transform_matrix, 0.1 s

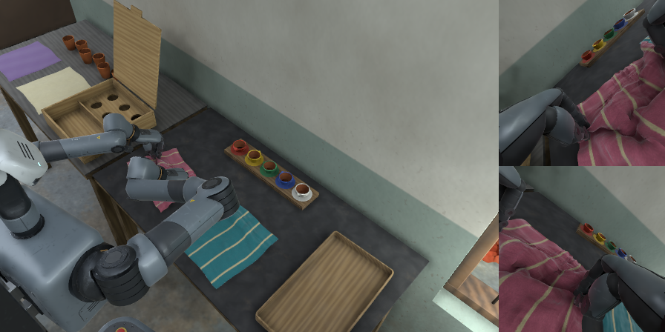R 530 35 826, 3 -2 -100, 90 -43 4, 0, tips 17 36 121, 23 45 123, 6 44 122, -13 47 121. L 622 216 827, 5 -3 -100, -90 43 -6, 0, tips 15 -36 125, 24 -48 124, 6 -49 125, -13 -48 121. Base. Camera -127 -663 1945, 58 36 -73, 53 -85 0
right matrix: 0.434 0.900 0.032 0.530 0.901 -0.434 -0.022 0.035 -0.005 0.039 -0.999 0.826; gripper: 0.000; thumb: 0.017 0.036 0.121; index: 0.023 0.045 0.123; middle: 0.006 0.044 0.122; ring: -0.013 0.047 0.121
left matrix: -0.435 -0.899 0.050 0.622 -0.900 0.434 -0.029 0.216 0.004 -0.058 -0.998 0.827; gripper: 0.000; thumb: 0.015 -0.036 0.125; index: 0.024 -0.048 0.124; middle: 0.006 -0.049 0.125; ring: -0.013 -0.048 0.121
base: 0.000 0.000 0.000

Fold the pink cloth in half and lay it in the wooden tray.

right matrix: 0.434 0.900 0.034 0.530 0.901 -0.433 -0.023 0.035 -0.006 0.040 -0.999 0.854; thumb: 0.022 0.068 0.105; index: 0.022 0.025 0.111; middle: 0.006 0.035 0.117; ring: -0.013 0.048 0.121
left matrix: -0.436 -0.899 0.052 0.621 -0.900 0.435 -0.030 0.215 0.004 -0.060 -0.998 0.855; thumb: 0.024 -0.083 0.098; index: 0.022 -0.023 0.110; middle: 0.006 -0.034 0.117; ring: -0.013 -0.049 0.121
